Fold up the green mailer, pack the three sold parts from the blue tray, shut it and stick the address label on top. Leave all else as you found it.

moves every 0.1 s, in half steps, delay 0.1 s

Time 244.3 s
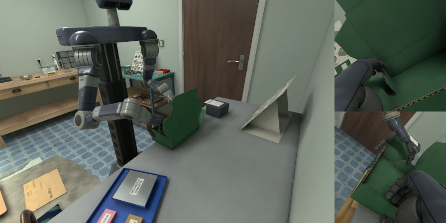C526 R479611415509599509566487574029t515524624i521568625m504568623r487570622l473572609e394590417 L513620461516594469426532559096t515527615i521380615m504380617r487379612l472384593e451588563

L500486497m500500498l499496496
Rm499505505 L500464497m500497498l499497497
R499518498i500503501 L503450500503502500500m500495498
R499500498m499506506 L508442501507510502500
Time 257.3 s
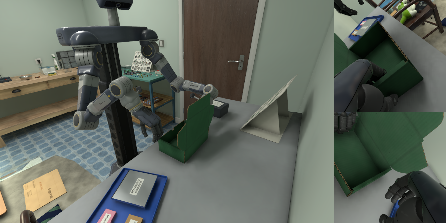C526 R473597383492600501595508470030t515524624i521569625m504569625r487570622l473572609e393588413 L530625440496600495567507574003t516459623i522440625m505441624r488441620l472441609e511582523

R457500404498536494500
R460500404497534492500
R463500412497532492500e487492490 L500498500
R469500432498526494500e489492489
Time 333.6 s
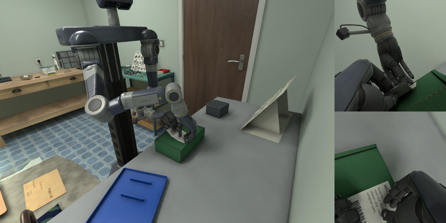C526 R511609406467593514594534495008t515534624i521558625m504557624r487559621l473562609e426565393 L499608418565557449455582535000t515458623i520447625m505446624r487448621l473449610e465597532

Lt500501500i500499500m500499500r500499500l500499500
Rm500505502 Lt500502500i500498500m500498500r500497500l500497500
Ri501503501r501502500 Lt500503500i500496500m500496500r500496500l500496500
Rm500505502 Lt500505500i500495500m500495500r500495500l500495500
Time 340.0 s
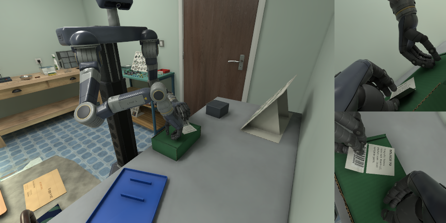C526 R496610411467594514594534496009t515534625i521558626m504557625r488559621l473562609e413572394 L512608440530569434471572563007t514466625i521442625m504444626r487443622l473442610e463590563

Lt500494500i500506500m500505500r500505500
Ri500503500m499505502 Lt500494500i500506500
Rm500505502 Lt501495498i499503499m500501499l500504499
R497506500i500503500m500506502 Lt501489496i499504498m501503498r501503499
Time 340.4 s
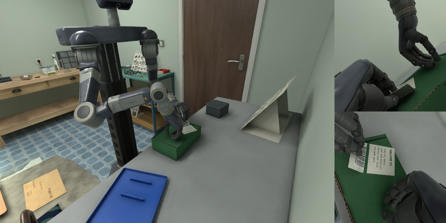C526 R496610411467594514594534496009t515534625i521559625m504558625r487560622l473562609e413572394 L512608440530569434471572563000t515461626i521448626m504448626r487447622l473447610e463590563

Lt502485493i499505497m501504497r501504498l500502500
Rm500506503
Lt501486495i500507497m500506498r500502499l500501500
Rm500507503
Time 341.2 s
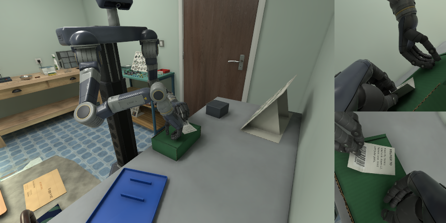C526 R495610411467594514594533496010t515534625i521560625m504558625r488560621l473562609e413572394 L512608440530569434471572563000t515459624i521448625m504448626r487450621l473451609e463590563

L497502500
Rm500508504
hold
Ri500502501m500509504 L499496498
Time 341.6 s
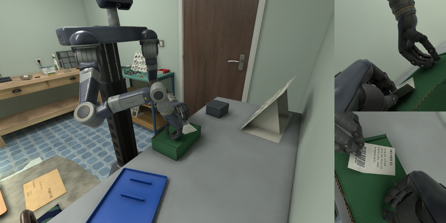C526 R495610411467594514594533496010t515534625i520559625m504558625r488560622l473562609e413572394 L512608440530569434472572563000t515459624i521449625m504449626r487449622l473451609e463590563

L500486497
L501476494
Ri501502501 L501472494
L500474497
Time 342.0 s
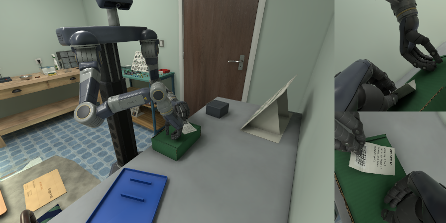C526 R496610411467594514594533496010t515534625i520559626m504558625r487560622l473562609e413572394 L512605439530569434471572563000t515459624i521448625m504448626r487451621l473451609e471589565

Rm500510504 L500476497
L500482497
Rm499510503 L500490500e517496502
Ri500502500m499510503
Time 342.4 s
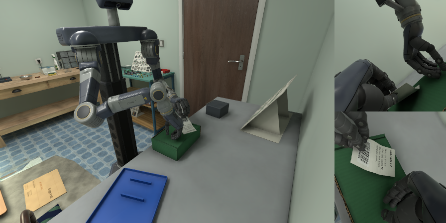C526 R496610411467594514594533496010t515534625i521559626m504559625r487560622l473562609e413572394 L512600438530569434471572563000t515459624i521448625m504448626r488451621l473451609e476588565

Rm499510503
hold
L500488497m501506496
L502466493500498500500
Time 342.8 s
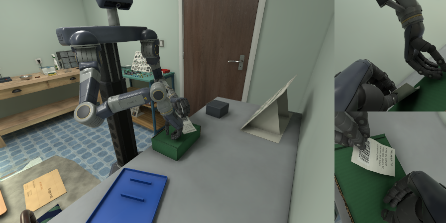C526 R495610411467594514594533496010t515534625i521559625m504559625r487560622l473562609e413572394 L513600438530569434471572563000t515459624i521448625m504448626r488451621l473451609e478587565

R496494495m499510504 L503452488
R496470488 L501450482499496498500
R500452467i500499500 L494462479498488497500
R504448438500498500500m501496499 L486480483496476495500
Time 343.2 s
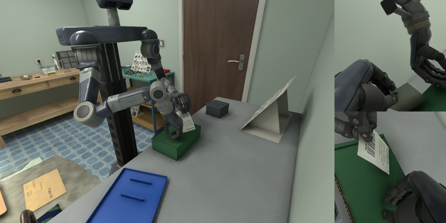C526 R495606409467593514594534496015t515534625i521561626m503568629r487560622l473562609e414569392 L513591435532569435470572562000t515459624i521448625m505449625r488451621l473451609e483589561

R507458428m501492497 L484492482493468495500
R505470442m501492497e510464477 L481496476492466493500
R506482465m500496498e508474484 L480500475491464492500
R502492486e505490493 L480502475491464492500
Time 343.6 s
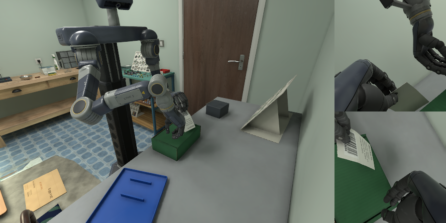C526 R497597395467593513594534497011t515534625i521560626m504560626r487560622l473562609e415562387 L510589430550564442459577550000t515459624i521448625m505449625r488451621l473451609e472594549

Re503500500 L474506467490468490500
L465510456489476489500
L462510456489486489500
L466512460491494489500
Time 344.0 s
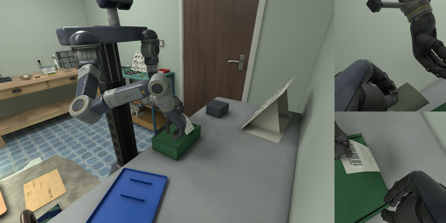C526 R497597394467593513594534497010t515534625i521560626m504560625r487560622l473562609e415562387 L505590422566555449456583533000t515459624i521448625m505449625r488451621l473451609e465597534

L478510472494500492500
L491504489
hold
L501498504500500500500
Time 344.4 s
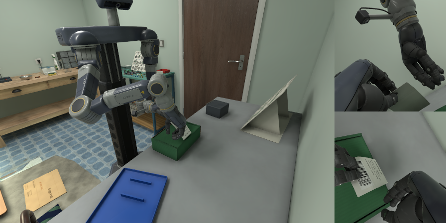C526 R497597394467593513594534497010t515534625i521560626m504560625r487560622l473562609e415562387 L501592417569550448460587530000t515459624i521448625m505449625r488451621l473451609e463597530

hold
L498508504
L493522508
L489532511
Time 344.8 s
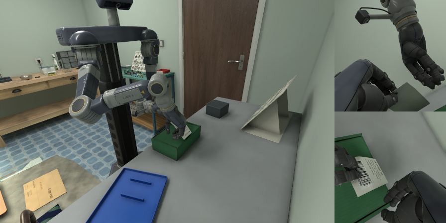C526 R497597394467593513594534497010t515534625i521560626m504560625r487560622l473562609e415562387 L501593417569550448460587530000t515459624i521448625m505449625r488451621l473451609e464597531

L483534514
R506502511 L481530515
R515506529 L481528515501500502500
R526514549 L483528514502500503500
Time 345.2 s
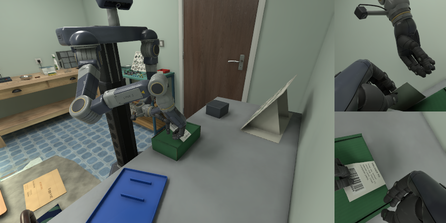C526 R498598396467593514594534496010t515534625i521560626m504560625r487560622l473562609e417563388 L497600420569550448460587530000t515459624i521448625m505449625r488451621l473451609e465597533

R535520564500498500500 L484528515505500506500
R534528565 L487524513506500508500
R525534554 L490518510506500508500
R514532534 L492512506505500506500
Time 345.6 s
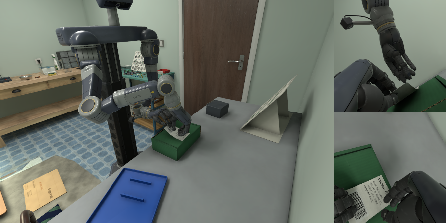C526 R505603409466593513594534498010t515534625i521560626m504560625r487560622l473562609e423565392 L494606422567555450456583533000t515459624i521448625m505449625r488451621l473451609e466597534

R505528516
R498524504e498504501
R498520501
R498514501
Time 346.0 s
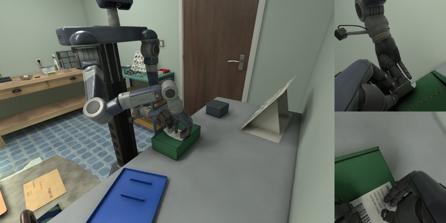C526 R506609412467593513594534497010t515534625i521559626m504559625r487560622l473562609e423567393 L493608423565557451454582534000t515459624i521448625m505449625r488451621l473451609e466597534

Ri500501500
hold
R496510501500500503500m500503502
Ri500503501m500504502
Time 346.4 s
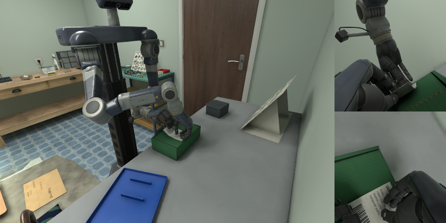C526 R507610412467594513594533497008t515534625i521557625m504557624r488558621l473562609e423567394 L493608423565557451454582534000t515459624i521448625m505448625r488451621l473451609e466597534

Rm500505503r500502501
Ri500504501r500503501
Rm500506503 Lt502487495i499506498
Ri500505501 L501498502
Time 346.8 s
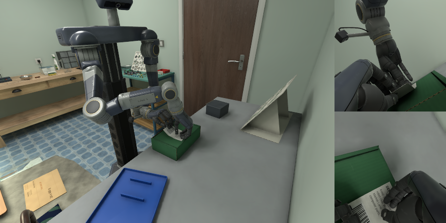C526 R507610412467594513594533497008t515534625i521558625m504557624r488559621l473562609e423567394 L493608423566557451454582534000t515459624i521448625m505448625r488451621l473451609e466597534

Rm500507504r499503501
hold
Ri500505502m499508504r499503501
Rr500503501
Rm499509504 Lt501490497i500505498m500505498
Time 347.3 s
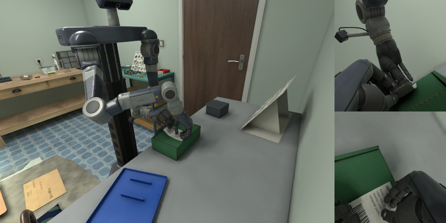C526 R507609412467594513594533497009t515534625i521559625m504557625r487560621l473562609e423567394 L493607423565557451454582534000t515459624i521448625m505448625r488451621l473451609e466597534

R496510501 Lt500497499i500502499m500502499
Rm499509503 Lt500501500i500499500m500499500r500499500l500499500
Ri501505501m499510503r500502501 Lt500502500i500498500m500498500r500497500l500497500
Lt500503500i500496500m500496500r500496500l500496500
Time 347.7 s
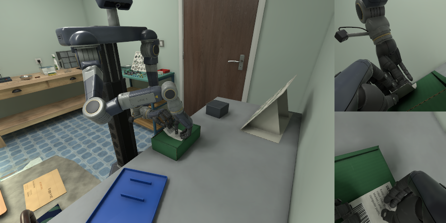C526 R507609412467594513594533497009t515534625i521559625m504558625r487560622l473562609e423567394 L493607423565557451454582534000t516460624i521447625m505447625r488450621l473450609e466597534

Lt500504500i500495500m500495500r500495500l500495500
Rm500510504 Lt499509500i500492500m500492500r500490500l499488500
Lt499509500r500491501l500490500
Lt499508499l500493500
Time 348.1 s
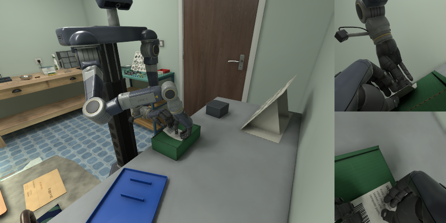C526 R507609412467594513594533497009t515534625i521559625m504558625r488560622l473562609e423567394 L493607423566557451454582534012t516467624i521440625m505440625r488441621l472441609e466597534

Rm500511504 Ll500497500
Lt499503500r500499500l500498500
hold
Lt498501500
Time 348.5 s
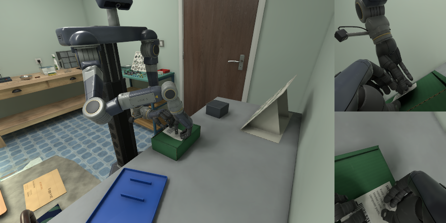C526 R507609412467594513594534497010t515534625i521559625m504558625r488560622l473562609e423567393 L494607423566557451454582534019t516473624i521438625m505438625r488438622l473435609e466597534

Rm499512504r499501501 Lt498499500
hold
Lt500497500
Ri500504502r500501501 L497500502t501497500
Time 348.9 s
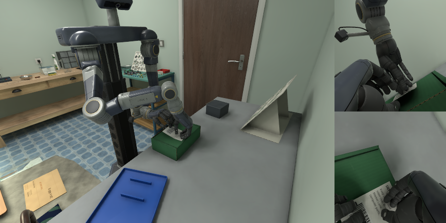C526 R506609412467594513594534497010t515534625i521560625m504559625r487560622l473562609e423567393 L493607423566557451454582534019t514472624i521438625m505438625r488437622l473435609e466597534

L486500511501500502500
L473498524502500503500
Rm500512504 L465498530504500505500
Ri500505501 L466498532505502506500
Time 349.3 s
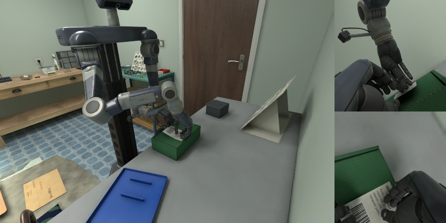C526 R507609412467594513594533497010t515534625i521559626m504559625r487560622l473562609e423567393 L489607426565559451453581535016t515469624i521438625m505438625r488437622l473435609e468597537

L488494533507506509500
Rr500501500 L513490536511514511500
L531486539514520514500
L541484542515520516500
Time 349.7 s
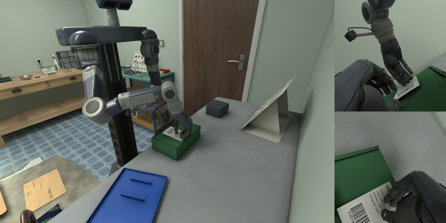C526 R507609412467594513594533497010t515534625i521559626m504559625r487560622l473562609e423567393 L488606434556567451450574545016t515469624i521438625m505438625r488437622l473435609e476595547

Ri500505501m499511505r500501500 L550486537516518518500
Ri500505500 L556490529518516519500
L563496519521508519500e501490524
Rm500512505 L565504508519502518500
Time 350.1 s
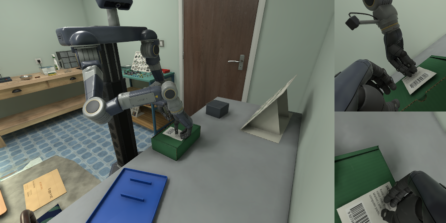C526 R507609412467594513594533497010t515534625i521560625m504559625r487560622l473562609e423567393 L499604441539580455447559560016t515469624i521438625m505438625r488437622l473435609e479591557

Rr500500499 L542516502514500512500
Ri500502501 L520528502508500507500
L507534502505500503500
Rm500513505 L500532500504500505500
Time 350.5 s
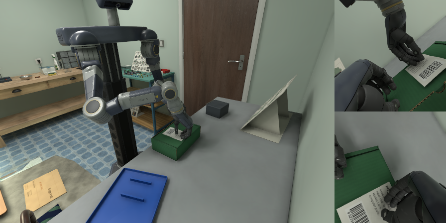C526 R507609412467594513594533497011t515534625i521561625m504559625r487560621l473562609e423567394 L507609442532587463443549566016t515469624i521438625m505438625r488437622l473435609e477591557

Rr500500501 L500522500
Ri501501501 Lt501504502
Ri501500501m499513504 Lt501507503
L503514498t501509503
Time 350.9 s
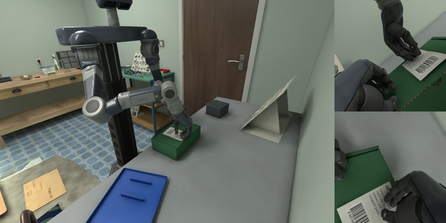C526 R507609412467594512594533497011t515534625i521561626m504559626r487560622l473562609e423567394 L507610443530588464442547566009t514462622i521438625m505438625r488437622l473435609e477591557

Lt501511503
R492512503i500501500 Lt501512503
R478512505 L503516498t501513504
R462512507 L503518498t502515504
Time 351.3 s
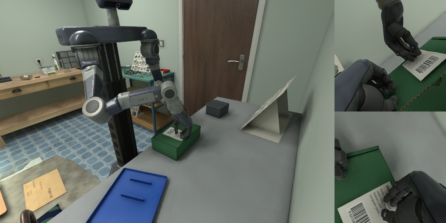C526 R505609412468594512594533497012t515534625i522561626m504562626r487560622l473562609e422567393 L507610442530588463442548566010t515463623i521438625m505438625r488437622l473435609e477591557

R456514515i500499499m500509503 Lt502516504
R456514519m500507503 Lt501517504
R457512524 Lt501518504
R458514528m501505503 Lt501519503
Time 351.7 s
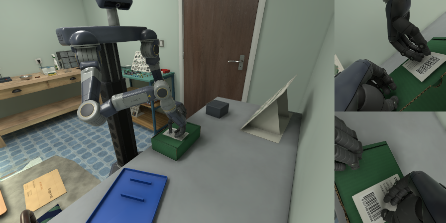C526 R497609415468594512594533497012t515534625i521560625m504563626r487560622l473562609e415571395 L507610442530588463442548566010t515463623i521438625m505438625r488437622l473435609e477591557

R461512528 Lt502520503
R465510527m500505503 Lt502521503
R478510530m500504503e488508507 Lt502522503
R492508532e502504503
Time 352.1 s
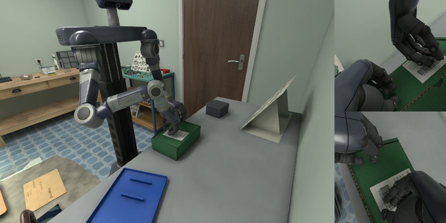C526 R491610421468594512594533497011t515534625i521560625m504561625r487560622l473562609e411574397 L507610442530588463442548566011t515464623i521438625m505438625r488437622l473435609e477591556

R509508531e518502504 Lt502523504
R522506528m500506503e527498505 Lt502524504
R529504510e528492500 Lt502525504
R531504491e525488496
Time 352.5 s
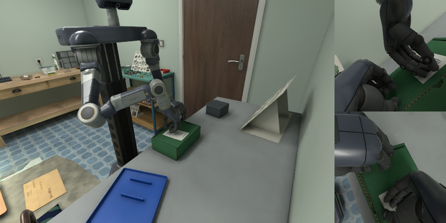C526 R495610426467593513594534497010t515534625i521560625m504558625r487560622l473562609e416574397 L507610442531588463442548566012t515465624i521438625m505438625r488437622l473435609e477592556

R534504478 Lt502526503
R535504473m499509504 Lt502527503
R535504473m499510504
R535504470 Lt502528503
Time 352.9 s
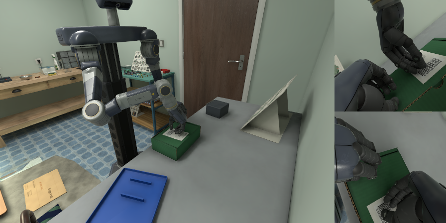C526 R502610422466593513594534497009t515534625i521559625m504557625r487559622l473562609e422570396 L507610442531588463442548566012t515465624i521438625m505438625r488437622l473435609e477592556

R535504470m499511504
R535506473
R530506474m499512504 Lt502529502
R525506477m499513504
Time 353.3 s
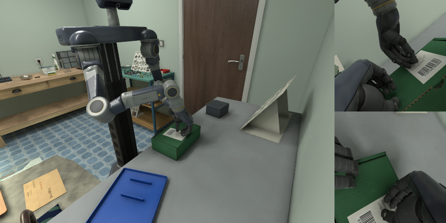C526 R509609416466593513594534497009t515534625i521559625m504557625r487560622l473562609e427567395 L507610442531588463442548566012t515465624i521438625m505438625r488437622l473435609e477592556

R516506485i499500501m499513504 Lt502530502
Rm499514504r500501500
hold
Ri500502500m499514504
R499502498t500496500i500506500m500518504r500504500l500505500 L497518500t502537501i500493500m499493500r500493500l500493500
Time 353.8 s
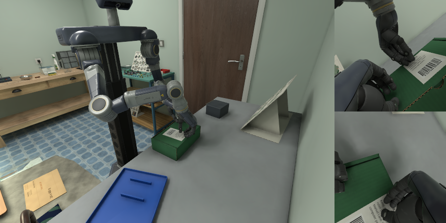C526 R512609414467593513594534497009t515534625i521558625m504558625r487560622l473562609e429566395 L507610442531588463442548566013t515466623i521438625m505438625r488437622l473435609e477592556

R499484496t500487500i500517500m500522503r500509500l499513500 L497498500t503545499i500488500m499488500r500488500l500489500
R494464492500502500500t500486500i500516500m500530501r500514500l499514500e499484486 L498476504l500490500
R476450483499504496500i500509500m500524499r500510500l500509500 L508462517504500499500t503535497m500494500
R455446472495504491500m500500499r500506500 L518452532506502501500t500519497e508492514
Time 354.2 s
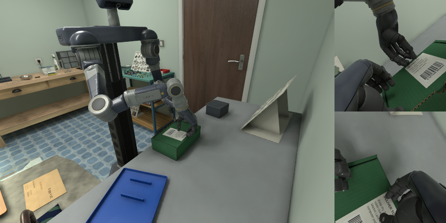C526 R511604413467594513594534496043t515522625i521574625m504585627r487572622l472575609e427564393 L508606442530588464442547567057t519499625i521427625m504427625r487426622l473424609e476592556

R436458461493506485500m500488499 L535454554505504503500t498492501e516480536
R423470454492506483500m500486499 L547464570507506505500t496477502e521472555
R419476449492506483500 L554470575507508505500t497475501e524466563
R419478449493508485500 L554470575507508505500t498483500e530458563
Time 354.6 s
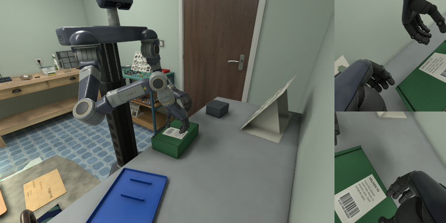C526 R497596403479597509597522490041t515519625i521575626m504576625r487575622l472576609e407569391 L516597455526591467443542571052t516493625i521426625m504425625r487425622l473423609e481586566

R419478449493508485500 L553472573508506507500e535448564
R420478451490508485500 L546474565507506505500e536442561
R423480451490508485500 L534478550504506505500
R430482456493506485500 L520486532
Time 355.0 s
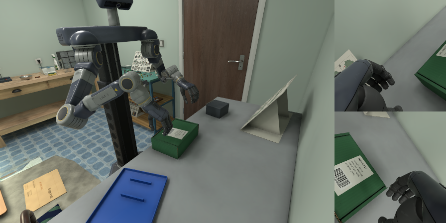C526 R480591392492600503598508483041t515519625i521575626m504575625r487575622l472576609e387575397 L528591470521593471446536576040t515481625i521426625m504425625r487425622l473423609e488574580

R446486467494504489500 L510494515501500502500
R464490477496502495500
R483496488499502498500
hold
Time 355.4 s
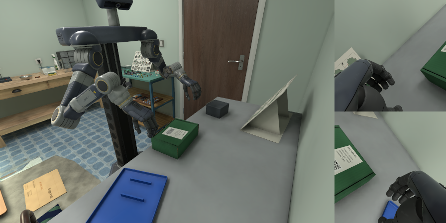C526 R469588384500600500598500480041t515519625i521575626m504575625r487575622l472576609e380578403 L530589473520594472446535577040t515481625i521426625m504425625r487425622l473423609e489572582

hold
hold
hold
hold
hold
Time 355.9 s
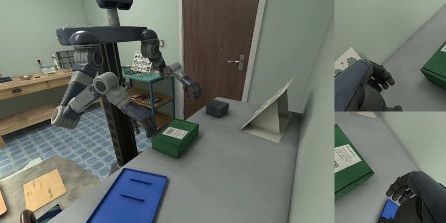C526 R469588384500600500598500479041t515519625i521575626m504575625r487575622l472576609e380578403 L530589473520594472446534577040t515481625i521426625m504425625r487425622l473423609e489572582

R498498501 L498502501
hold
hold
hold
hold
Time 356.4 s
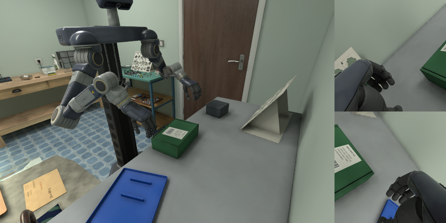C526 R469588384500600500598500479041t515519625i521575626m504575625r487575622l472576609e380577403 L530590473520594472446534577040t515481625i521426625m504425625r487425622l473423609e489572582

hold
hold
hold
hold
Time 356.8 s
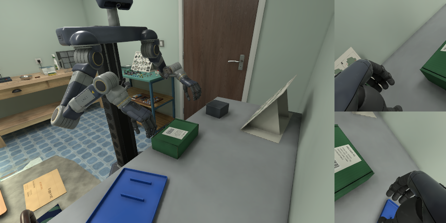C526 R469588384500600500598500479041t515519625i521575626m504575625r487575622l472576609e380577403 L530590473520594472446534577040t515481625i521426625m504425625r487425622l473423609e489572582

hold
hold
hold
hold
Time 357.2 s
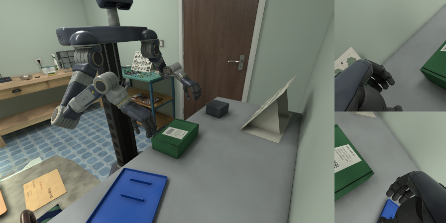C526 R469588384500600500598500479041t515519625i521575626m504575625r487575622l472576609e380577403 L530590473520594472446534577040t515481625i521426625m504425625r487425622l473423609e489572582

done
